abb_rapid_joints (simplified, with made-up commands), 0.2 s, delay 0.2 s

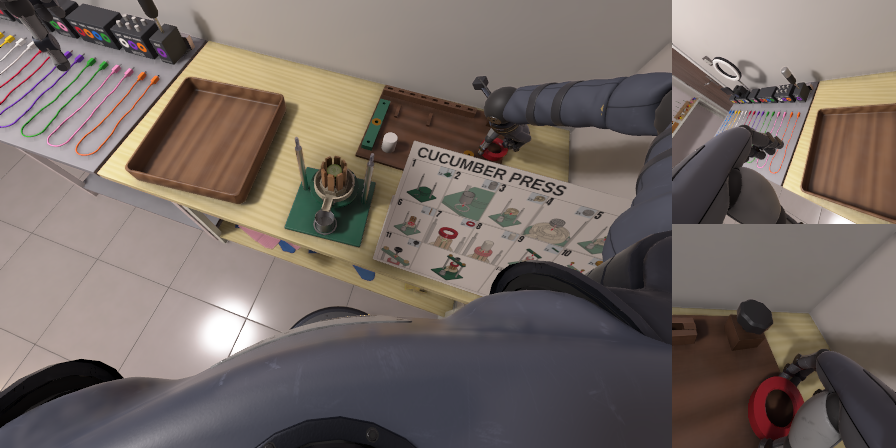R joints 79 56 -122 70 56 -61 121, 523 -562 26, 0 0 -100, 13 -99 0, 66, tips 15 7 124, 24 88 125, 6 88 125, -10 40 59, -21 40 54. L joints 95 55 -69 109 66 -98 62, 552 269 430, 1 0 -100, -97 -26 -1, 96, tips 15 12 123, 21 -106 124, 4 -106 125, -13 -107 122, -28 -104 102. Torso joints 772. Base. Head -12 66. Camera 108 -13 660, 40 -8 -91, -21 -98 0
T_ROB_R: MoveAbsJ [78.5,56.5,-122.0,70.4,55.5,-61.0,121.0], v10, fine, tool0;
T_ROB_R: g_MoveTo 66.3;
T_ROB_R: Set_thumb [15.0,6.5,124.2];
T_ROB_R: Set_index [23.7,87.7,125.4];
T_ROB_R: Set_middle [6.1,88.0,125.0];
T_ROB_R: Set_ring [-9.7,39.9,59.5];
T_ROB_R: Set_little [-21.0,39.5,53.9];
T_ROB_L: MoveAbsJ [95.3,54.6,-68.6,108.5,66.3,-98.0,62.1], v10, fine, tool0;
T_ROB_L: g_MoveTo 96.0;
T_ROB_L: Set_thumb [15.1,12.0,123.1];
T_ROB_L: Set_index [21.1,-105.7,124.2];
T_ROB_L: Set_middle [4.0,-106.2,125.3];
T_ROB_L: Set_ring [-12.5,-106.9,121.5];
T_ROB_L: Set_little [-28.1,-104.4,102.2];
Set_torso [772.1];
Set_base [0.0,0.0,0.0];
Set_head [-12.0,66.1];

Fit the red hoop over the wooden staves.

T_ROB_R: MoveAbsJ [87.5,60.9,-124.0,80.1,55.6,-66.8,119.5], v200, fine, tool0;
T_ROB_R: g_MoveTo 51.5;
T_ROB_R: Set_thumb [15.3,21.5,123.5];
T_ROB_R: Set_index [22.8,79.3,125.4];
T_ROB_R: Set_middle [6.1,79.4,124.0];
T_ROB_R: Set_ring [-9.8,40.1,58.1];
T_ROB_R: Set_little [-21.0,40.5,51.9];
T_ROB_L: MoveAbsJ [95.6,54.6,-68.4,108.4,66.5,-98.3,61.9], v10, fine, tool0;
Set_torso [769.5];
